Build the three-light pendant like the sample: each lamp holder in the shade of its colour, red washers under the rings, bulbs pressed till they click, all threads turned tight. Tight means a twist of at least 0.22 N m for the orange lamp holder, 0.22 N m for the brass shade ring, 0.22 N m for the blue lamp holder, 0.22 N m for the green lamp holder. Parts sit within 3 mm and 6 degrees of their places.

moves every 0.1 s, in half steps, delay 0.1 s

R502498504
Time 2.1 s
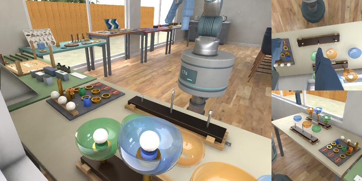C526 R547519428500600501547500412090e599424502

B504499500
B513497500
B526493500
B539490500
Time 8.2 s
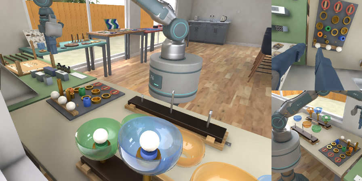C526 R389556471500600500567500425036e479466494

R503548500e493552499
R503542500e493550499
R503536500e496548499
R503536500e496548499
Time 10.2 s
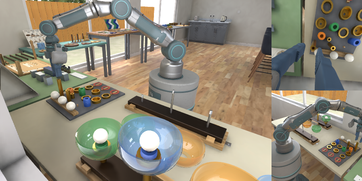C526 R389589471500600500567500425036e479498494

R500548500
R503548500
R504548498
R501544499
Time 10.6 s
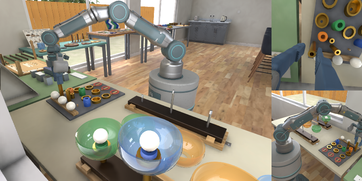C526 R389601471500600499566499425036e476502493

R501542499
R503532500
R503518500
R503508500
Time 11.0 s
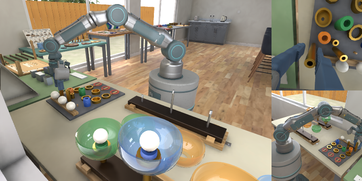C526 R388609471500600499567499425036e474506493

R503504500
hold
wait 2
R501500501
R499502504501502501500
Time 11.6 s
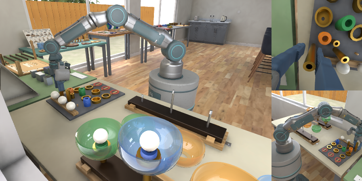C526 R388610471500600499567499425036e473506492

hold
R501498501500500500500
hold
hold
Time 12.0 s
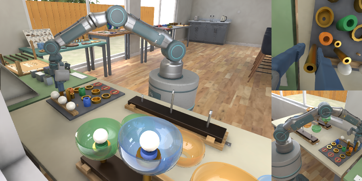C526 R388611472500600500566500425036e473507493

R503498500500500500476
hold
hold
hold
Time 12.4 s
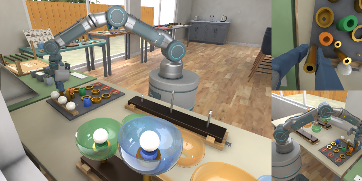C526 R388611472500600499566500425021e473507493

hold
R504496498
R504494498
R503480500
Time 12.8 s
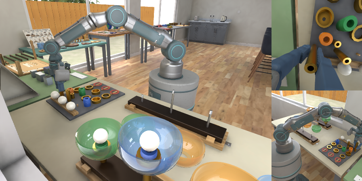C526 R388611472500600500566500425021e473507493

R504462498
R513440495
R525428491
R551426482
